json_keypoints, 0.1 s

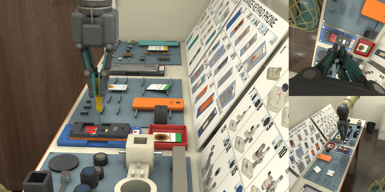R 585 -158 132, -2 1 -100, 100 2 -2, 6. Base. Camera 726 -852 404, -6 92 -39, 100 7 0
{"arm": {"points": [586.7, -158.8, 252.1, 571.6, -158.2, 132.4, 597.9, -157.7, 131.9]}, "base": [0.0, 0.0, 0.000]}

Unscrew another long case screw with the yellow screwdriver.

{"arm": {"points": [574.4, -159.8, 252.8, 563.1, -155.2, 133.0, 581.6, -162.9, 132.6]}, "base": [-0.1, 0.0, 0.000]}
